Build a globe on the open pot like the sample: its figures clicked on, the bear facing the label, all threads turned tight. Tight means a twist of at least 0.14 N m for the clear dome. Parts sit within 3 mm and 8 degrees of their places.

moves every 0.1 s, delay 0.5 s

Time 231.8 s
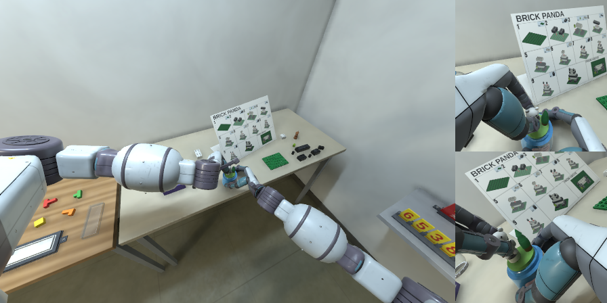C545 R506666367417550526530500596072t522510653i530601655m506604655e625638248 L502645365543587523542503409000t523456653i524426655m509444578e379574313 E503545

L500506500e501503500
Le501502500
hold
L500502500
L500499500
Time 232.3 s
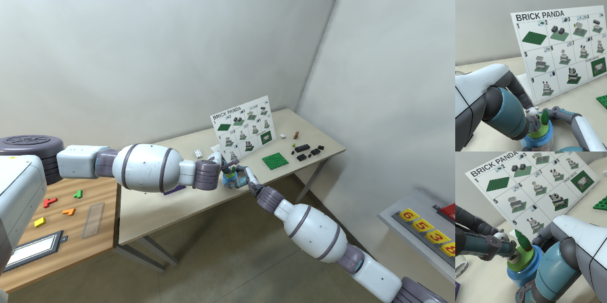C545 R506666367417550526530500596072t522510653i530601655m506604655e625638248 L502646365543587523542503409000t523456653i524426655m509444578e379574314 E503545

L500498500
L500497500
L500497500
hold
L500499500
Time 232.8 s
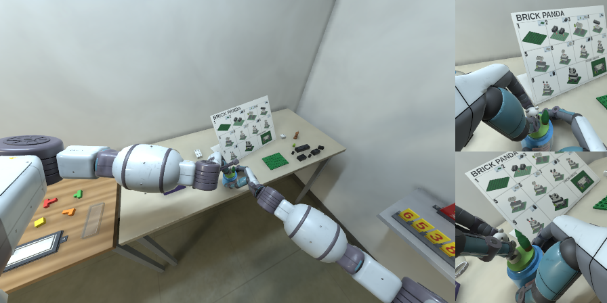C545 R506666367417550526530500596072t522510653i530601655m506604655e625638248 L502646365543587523542503409000t523456653i524426655m509444578e379574314 E503545

L500501500
hold
hold
hold
Lt500490497i501511496
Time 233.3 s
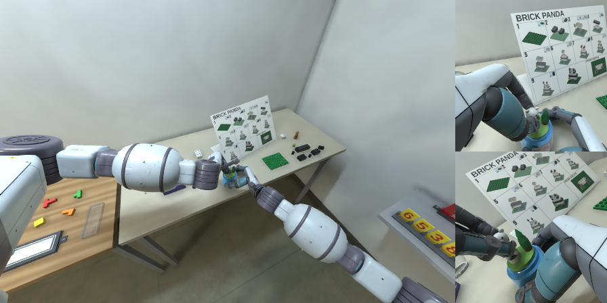C545 R506666367417550526530500596072t522510653i530601655m506604655e625638247 L502645365543587523542503409000t523456653i524426655m509444578e379574314 E503545

Lt500497499i500504499
Lt500501500i500499500
hold
Li500499500
Lt500501500i500499500
Lt500503500i500497500
Lt500508500i499493500m500501503
Lt500511500i499490500m500501505
Lt499509500i499493500m500500507
Lm500500508
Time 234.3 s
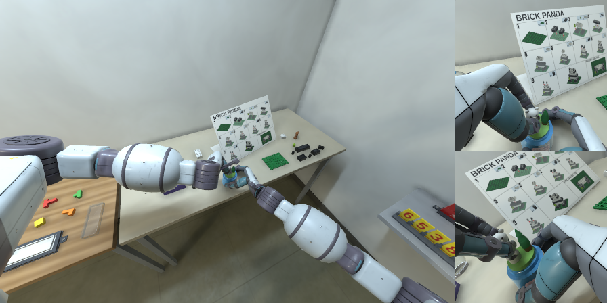C545 R506666367417550526530500596072t522510653i530601655m506604655e625638248 L502645365543587523542503409003t522458653i524424655m509444578e379574314 E503545

Lm500500508
Lm500500506
L500501500m500500504
hold
Ri499484498m500491498
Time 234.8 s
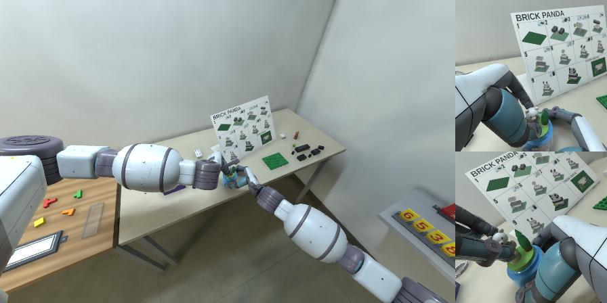C545 R506666367417550526530500596072t522510653i530601655m506604655e625638248 L502645365543587523542503409019t522469653i523414655m509445584e379574314 E503545

L499499499
L496490497
L493480496e491487497
L491472495e488482497
L490472495e487482495
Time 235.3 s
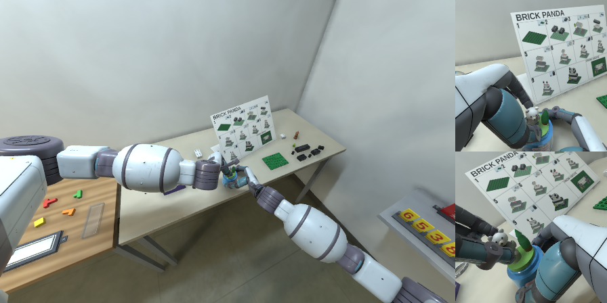C545 R506666367417550526530500596072t522510653i530601655m506604655e625638248 L502646365543587523542503409020t521470653i523414655m509446592e379574314 E503545

L491476495e489486495
L493481497e492488496
L496491498
hold
hold
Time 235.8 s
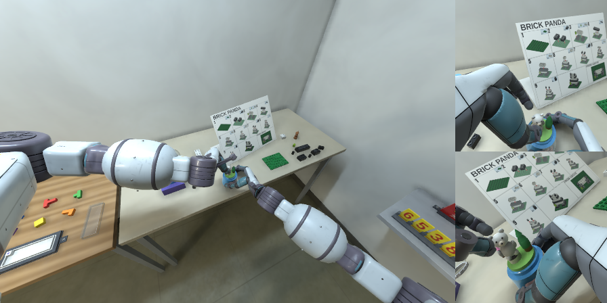C545 R506666367417550526529500596072t522510653i529600655m506603654e625638247 L499636362543587523542503409020t521470653i523414655m509446592e375568312 E503545

hold
Lt500502501i500498501m499500502
Lt500511502i501489502m499499514
Lt500526502i503477502m498488538
Lt500532501i506469500m498453556
Lt500532497i508472497m501430545
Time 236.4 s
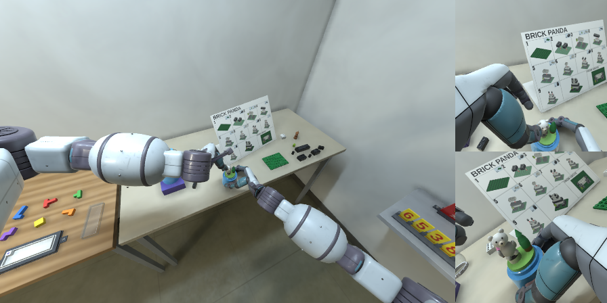C545 R506666367417550526530500596072t522510653i529600655m506603654e625638247 L497631362543587523542503409020t521470653i523414655m509446592e372565311 E503545

Lt500521497i508482497m502438522
Li505489497
Lm501488500
hold
Lm500498500
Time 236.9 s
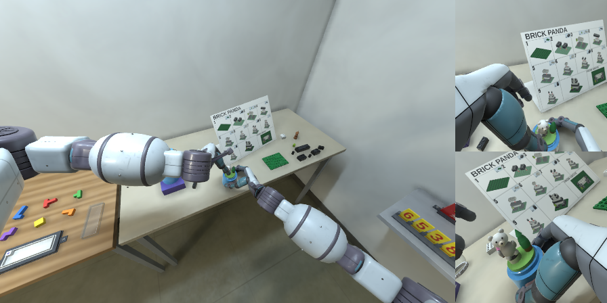C545 R506666367417550526530500596072t522510653i529600655m506603654e625638247 L497631362543587523542503409089t521503654i528381656m506405651e372565311 E503545

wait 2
L494494504499504501500t500491501i500506501m500503499
L488488508499508503500t500488501i500510501m500506499
L482484512498512505500t500486501i500512501m500509500
L479485514498515507500t500488500i500511500m500510500
L477485516498516507500t500489500i500510500m500511500e479471483
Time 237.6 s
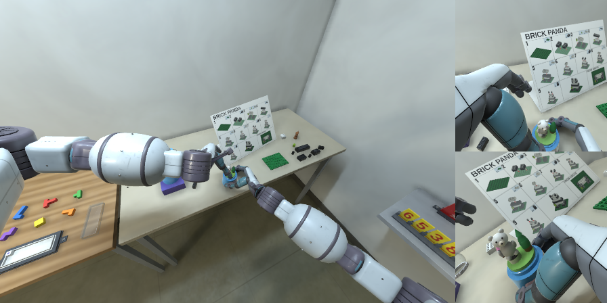C545 R506666367417550526530500596072t522510653i529600655m506603654e625638247 L497631362543587523542503409119t521513652i533370653m509370655e372565311 E503545

L477486517498517507500t500489500i500510500m500511500e481472484
L477488518499517507500t500489500i501511500m500511500e484474485
L476490518499517507500t500493500i501511500m500511500e487479486
L475491520500517507500t500495500i500510500m500511500e488481487
L475494520500517507500i500505500m500511500e491483489
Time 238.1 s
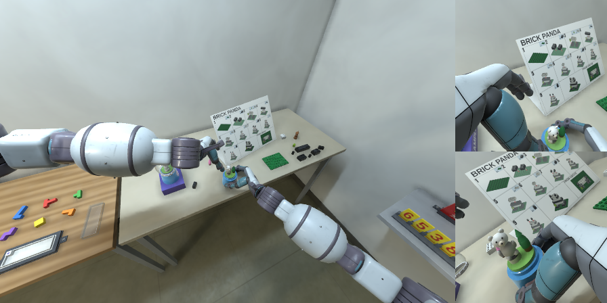C545 R506666367417550526530500596072t522510653i529600655m506603654e625638247 L489625366539591513524503403093t521496653i533385655m509381654e363554304 E503545

L474496520500517507500t500497500i500503500m500505500
Rt500526498 L474497520501518506500t500497500m501504500
L473501519501518506500t500499500i500502500m500501500
L472500519502517506500t500494500i499505500m500503500
L471501520502517506500t500499500i500501500m500501500
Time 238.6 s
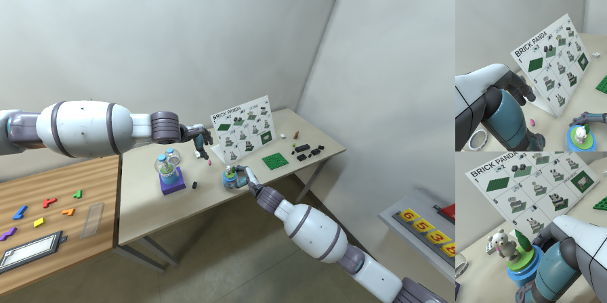C545 R506666367417550526530500596072t522510653i529600655m506603654e625638247 L476620375529596500493503400064t521484653i534402655m509398654e357543297 E503545

L471504519502518506500t500495500i500502500m500503500e499493499
L470506519503518505500t500501500i500498500m500499500e499496499
L469507519503518505500
L467508518503518504500
L466512516502519504500
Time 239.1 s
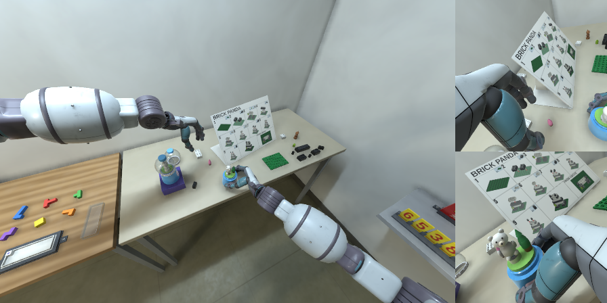C545 R506666367417550526530500596072t522510653i529600655m506603654e625638248 L462619385517598495462502408054t521480653i533406655m509404654e354538294 E503545

L464514515502519504500
L464515514503518503500
L463517512503518503500e501515501
L463518509503518503500e502514502
L465518507502517502500e502514502
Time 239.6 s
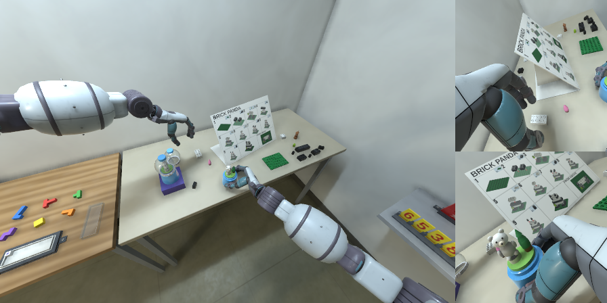C545 R506666367417550526530500596072t522510653i529600655m506603654e625638247 L445623394507600495434501425056t521480653i533404655m509404654e354540293 E503545

L468519503501515502500e502515502
L475516501501511502500e502511501
L482510501501508501500e502506502
L491506500
L497504499
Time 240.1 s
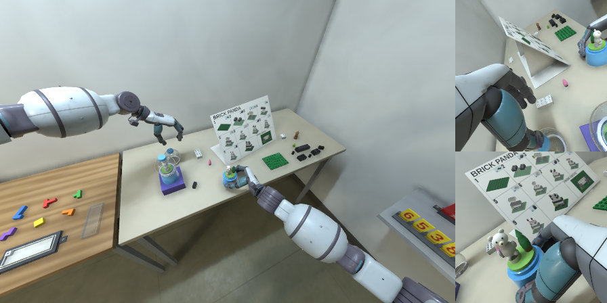C545 R506666367417550526530500596072t522510653i529600655m506603654e625638248 L426631400501600499413501450056t521480653i533404655m509403654e354548293 E503545

hold
hold
L507508500t500499500i500502500m500502500
L514515501t500500501i501500500m500501500
L515521500t500496500i500502500m500502500
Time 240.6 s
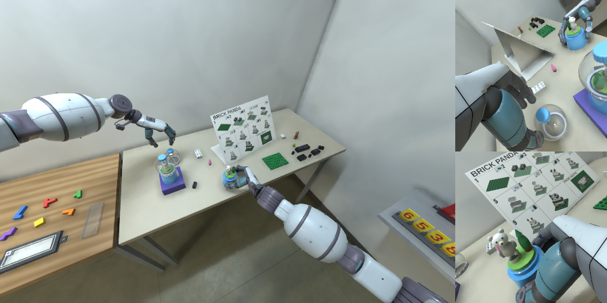C545 R506666367417550525530500596072t522510653i529600655m506603654e625638247 L416637401500600500407500464056t521480653i533404655m509403654e355552293 E503545

L510521501t500499500
L505520500t500499500i500501500
L502516499t500494499i500503499m500503499
L500508500t500499500i500502500m500501500
Lt500498500m500501500
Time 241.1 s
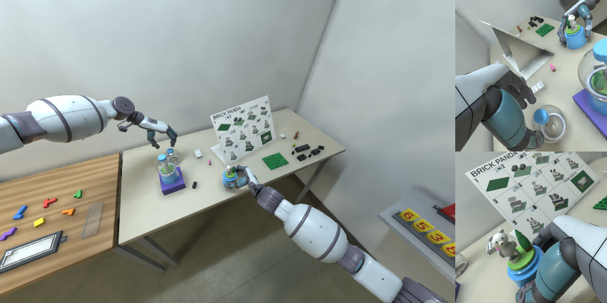C545 R506666367417550526530500596072t522510653i529600655m506603654e625638248 L419641401500600500407500464055t521480653i534405655m509405654e356554296 E503545

Lt500494499i500504500m500503500
Lt500501500i500500501m500501500
Lt500501500i500501500
Lt500499501i500503500m500503501
Li500507500m500504501
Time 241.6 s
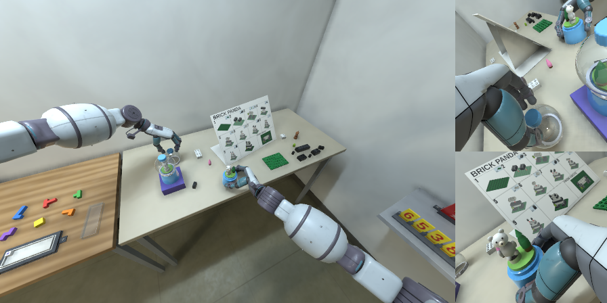C545 R506666367417550526530500596072t522510653i529600655m506603654e625638247 L421649401500600500407500464047t522475653i534408654m509407654e358557297 E503545

Lt500496500m500505500
Lt500495500i500506500m500506500
Li500506500m500506500
Lt500496500i500506500m500505500
Lt500496500i500506500m500506500
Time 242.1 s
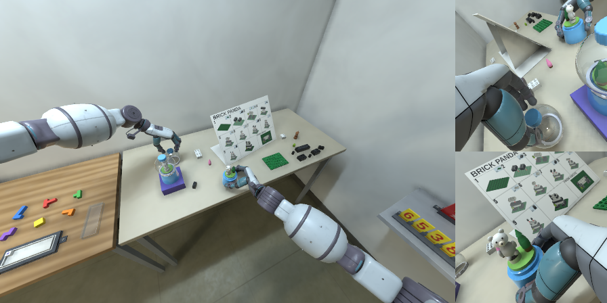C545 R506666367417550526530500596072t522510653i529600655m506603654e625638248 L421649401500600500407500464043t522474653i534411655m509410655e358557297 E503545

Lt500499500i500502500m500506500
Lt500501500m500505500
Lt500495499i499505499m500502499
Lt501484496i499509497m500505497
Lt501478494i499511496m500507496
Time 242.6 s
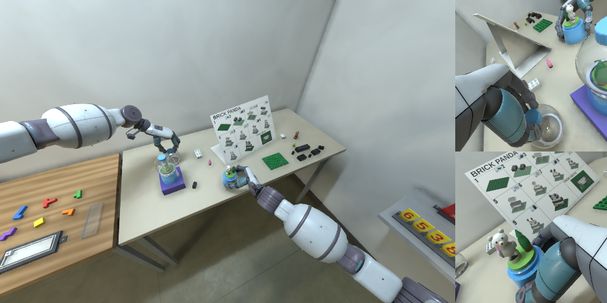C545 R506666367417550526530500596072t522510653i529600655m506603654e625638248 L421649401500600500407500464029t522468653i534420655m509418655e358557297 E503545

Li499510497
Lt502480495i498510497m500508497
Li498511497
Lt503480495m499509497
Lt503479495
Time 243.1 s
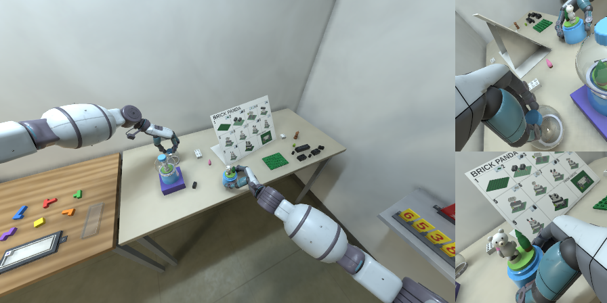C545 R506666367417550526530500596072t522510653i529600655m506603654e625638248 L421649401500600500407500464025t521467653i534423655m509422654e357557297 E503545

Lt503479494i498512496
L500498500t503477493i497513496m500510496
L501489500t503475493i497514496m500511496e498492499
L503477499500499500500e496486497
L513470495500493500500t504474492i498515495m499511495e493481493
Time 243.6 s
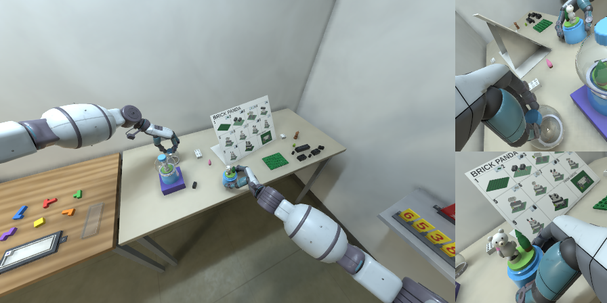C545 R506666367417550526530500596072t522510653i529600655m506603654e625638248 L421649401500600500407500464024t521466653i534423655m509422654e357557297 E503545

L523470490500487500500e491479490
L530473487500483500500e491478490
L533475486501482500500e493477492
L536477485501482499500e496476495
L536479485501481499500
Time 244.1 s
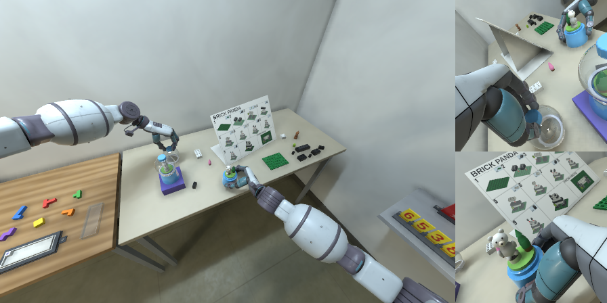C545 R506666367417550526530500596072t522510653i529600655m506603654e625638247 L423641400500600500408500460023t521466653i534422655m509422654e356552295 E503545

L536481484500481499500
L537481484500481500500
L537482484500481500500
L538483485500481500500e510490512
L538484485500481500500e513492516
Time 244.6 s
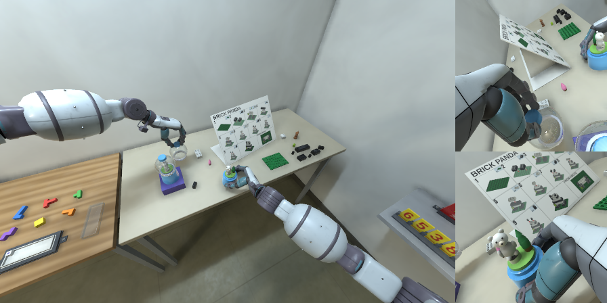C545 R506666367417550526530500596072t522510653i529600655m506603654e625638248 L440629393500600501425500433023t522466653i535423655m508422654e353540292 E503545

L538484485500481499500e515494518
L538486484500481499500e519497521
L538486484501481500500e524496525
L539488484501481500500e529495529
L540490484500482500500e535495532
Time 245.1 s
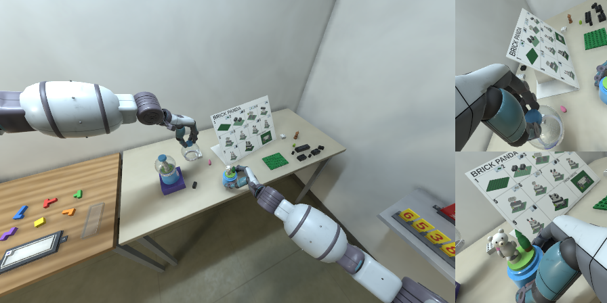C545 R506666367417550526530500596072t522510653i529600655m506603654e625638248 L460619385499600501452500412023t522466653i535423655m508422654e357534297 E503545

L540490484500482500500e539494533
L540491483500481501500e544493534
L540494483499481501500e547495534
L541495483499482501500e551495533
L537498484499483501500e549498529
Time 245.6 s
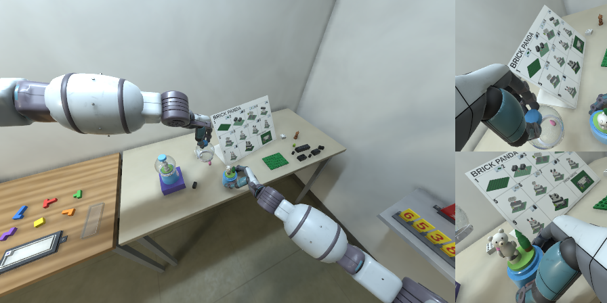C545 R506666367417550526530500596072t522510653i529600655m506603654e625638247 L480613377499600501484501401023t522466653i535423655m508422654e369531310 E503545

L532500486500485501500e545500524
L521506491500490500500e531503516
L511512495500495500500
L502509499
hold
